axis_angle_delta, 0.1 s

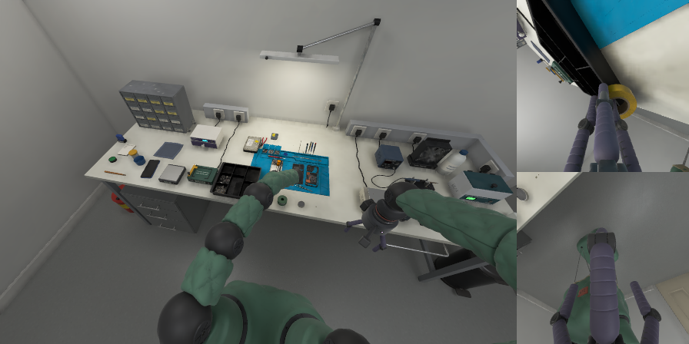R 378 -291 295, 0 0 -100, 0 -100 0, 102. L 663 142 56, 1 77 -63, -8 -63 -77, 17. Camera 51 13 956, 62 13 -77, 20 -98 0

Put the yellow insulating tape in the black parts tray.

right position: 0.0 0.0 0.0; rotation: -0.67 -0.74 -0.01 0.1
left position: 0.0 -0.3 1.8; rotation: -0.97 0.14 -0.21 9.9; gripper: 1.2
